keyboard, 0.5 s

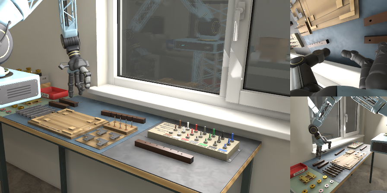R -304 403 1516, 33 87 -37, -53 49 69, 31, tips 0 -37 161, 30 118 162, 0 18 160, -30 124 158. Camera 509, 1 27 96, 100 -2 0

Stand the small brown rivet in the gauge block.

> a13 f9 w20 i4 q2 j5 x9 thumb 0 8 0
